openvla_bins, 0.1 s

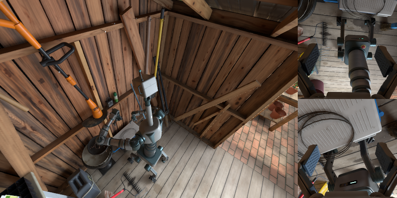R -253 384 2016, -10 72 69, 90 -23 37, 96. L -379 291 1520, -5 68 74, 58 -58 57, 96. Base. Camera 2241, 6 -67 -74

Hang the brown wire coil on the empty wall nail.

135 150 137 131 131 126 255 128 128 128 128 128 128 255 128 128 128
